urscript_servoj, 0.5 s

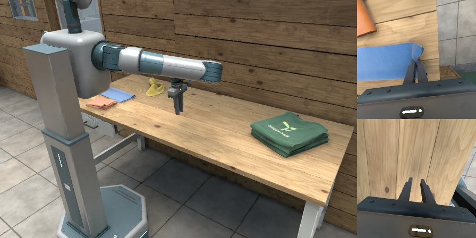R joints 75 62 -99 130 64 -76 -18, 452 -303 892, 9 0 -100, -100 -1 -9, 28. L joints 79 67 -107 83 93 -61 14, 558 546 832, 0 -6 -100, 2 100 -6, 7. Torso joints 785. Base. Camera -760 -1212 1648, 70 53 -47, 59 -81 -3
servoj([1.3010, 1.0798, -1.7299, 2.2717, 1.1202, -1.3290, -0.3144]) # right
rq_move(199) # right
servoj([1.3732, 1.1649, -1.8754, 1.4545, 1.6144, -1.0587, 0.2526]) # left
rq_move(240) # left
set_torso([0.785])
set_base([0.000, 0.000, 0.0000])

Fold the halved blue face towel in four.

servoj([1.5020, 1.1524, -1.8949, 1.7018, 1.3554, -1.2623, 0.5583]) # left
rq_move(247) # left
set_base([0.000, 0.000, -0.0005])
